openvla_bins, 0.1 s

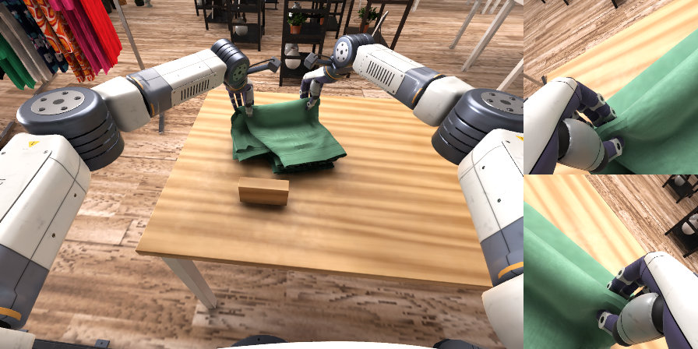R 147 -224 747, -10 71 70, -37 -68 64, 8, tips 17 39 123, 21 62 125, 4 62 125, -13 58 122, -27 59 109. L -37 -196 724, 12 67 73, 2 73 -68, 7, tips 15 -38 123, 21 -60 125, 4 -60 125, -13 -57 122, -28 -58 109. Base. Head -4 50. Camera 541, 0 -64 -77

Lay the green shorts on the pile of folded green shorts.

128 128 130 128 128 128 0 128 128 128 128 128 128 128 128 128 128 128 128 128 128 128 128 128 130 128 128 128 0 128 128 128 128 128 128 128 128 128 128 128 128 128 128 128 128 128 128 128 128
